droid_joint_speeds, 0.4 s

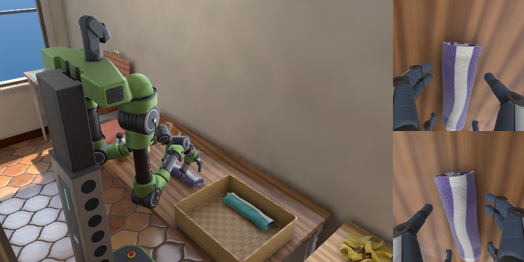R joints -25 -5 115 -17 -73 -155, 460 -77 851, 0 0 -100, -100 0 0, 98, tips 0 -58 145, 12 57 147, -12 57 146. L joints -29 -6 116 -22 -76 -147, 443 68 849, 0 0 -100, 100 10 0, 98, tips 0 58 146, 12 -57 147, -12 -57 146. Torso joints 629. Base. Camera -475 -1191 1920, 57 66 -48, 76 -65 1

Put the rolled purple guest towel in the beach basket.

[0.00, -0.03, -0.11, -0.02, 0.14, 0.05, 0.22, 0.000, 0.000, 0.000, 0.000, 0.000, 0.000, 0.000, 0.000, 0.000, 0.00, -0.02, -0.12, -0.03, 0.12, 0.07, 0.23, 0.000, 0.000, 0.000, 0.000, 0.000, 0.000, 0.000, 0.000, 0.000, 0.000, 0.000, 0.000, 0.000]
